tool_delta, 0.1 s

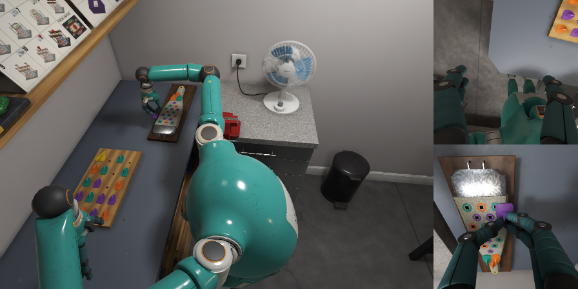R -341 886 1078, 0 99 10, -99 -1 13, 1, tips 0 -10 145, 12 9 147, -12 7 147. L -353 719 298, 0 100 0, -2 0 100, 126, tips 0 75 145, 12 -74 147, -12 -74 147. Base. Camera 1002, -1 73 69, 100 2 0

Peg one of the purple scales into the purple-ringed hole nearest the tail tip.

R452484505500499500499t500504499i500497499m500496499 L500500500
